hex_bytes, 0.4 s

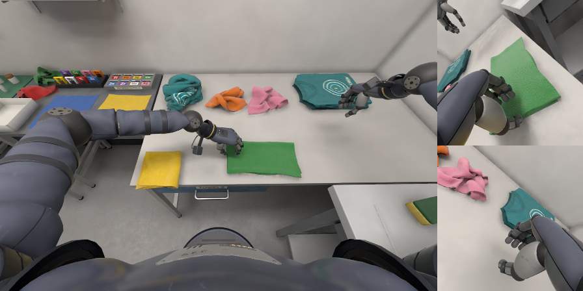R 479 424 451, 0 100 0, -1 0 100, 31, tips 15 24 124, 21 70 125, 4 70 125, -12 71 122, -28 73 109. L 50 567 349, 18 98 0, -98 18 -1, 32, tips 15 -24 125, 21 -70 125, 4 -71 125, -12 -70 122, -28 -73 109. Base. Head 0 56. Camera 1426, 0 83 56, 100 0 0

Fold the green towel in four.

7948667F6800800800AD58008008008008008008008008008008008008008008008068308EB80B80D819AB3800800800800800800800800800800800800800800800800800800800800
